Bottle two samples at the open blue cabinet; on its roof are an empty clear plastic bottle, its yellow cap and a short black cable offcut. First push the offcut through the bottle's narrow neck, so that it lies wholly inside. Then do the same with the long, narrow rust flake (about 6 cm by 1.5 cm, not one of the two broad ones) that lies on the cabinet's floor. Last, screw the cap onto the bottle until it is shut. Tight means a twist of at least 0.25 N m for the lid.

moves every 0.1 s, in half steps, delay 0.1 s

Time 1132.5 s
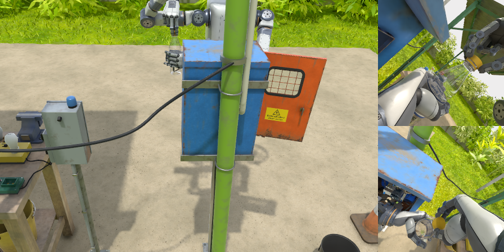C535 R492622623500600500489500401022t512525624i525560625m506564625r490543556l478542551e454621675 L484649627415496553553510584019t516477623i521437624m503451624r488443621l473412609e603662632

R500500500500534500500
R500500500501526498500
hold
Rt511533487
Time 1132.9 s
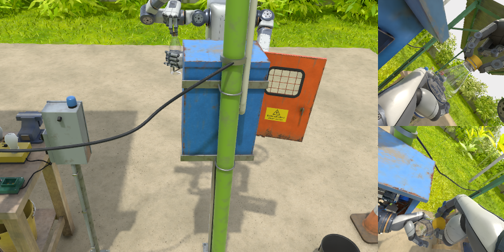C535 R492622623501600500473500404022t511525624i525560625m506564625r490543556l478542551e454617676 L484649627416496553553510584019t516477623i521437624m503451624r488443621l473412609e603662632

hold
R500500500500504500500t512533487m499481491
R500500500502520501500
R500500500502534501500t513533487
R500500500500526500500
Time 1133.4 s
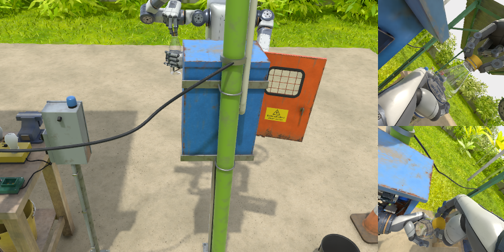C535 R491622623500600500464500407022t511525624i525560625m507564625r490543556l478542551e454613676 L484649627416496553553510584019t516477623i521437624m503451624r488443621l473412609e603662632

Lt500490499i499505498m501505497
R498500499t514534487 L500500500500496500500
hold
hold
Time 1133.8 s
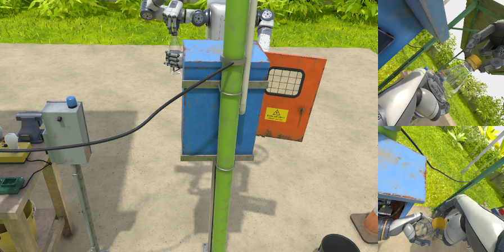C535 R491622622500600499457500410022t511525624i525560625m507564625r490543556l478542551e454611677 L484649627415496553552510585018t516478623i520438623m504451624r488443621l473412609e603663632

R500500500501522498500t516534486i496486494
R500500500501538498500
R500500500500528500500
Lt500488498i500503500m501504499
